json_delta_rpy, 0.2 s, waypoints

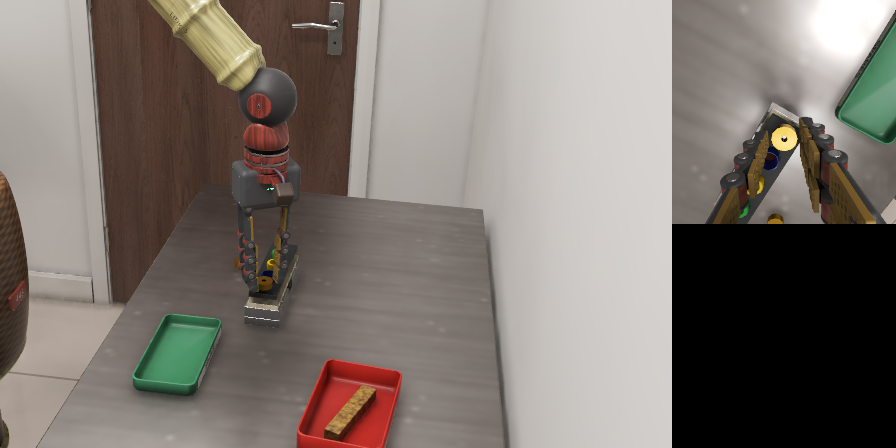R 644 -88 91, 0 0 -100, -87 -49 0, 33. Camera 821 -1220 747, -6 89 -45, 99 9 5

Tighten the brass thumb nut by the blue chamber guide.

{"arm": {"position": {"x": 0.0, "y": 0.0, "z": 0.1}, "rotation": {"roll": 0.0, "pitch": 0.0, "yaw": 29.6}}}
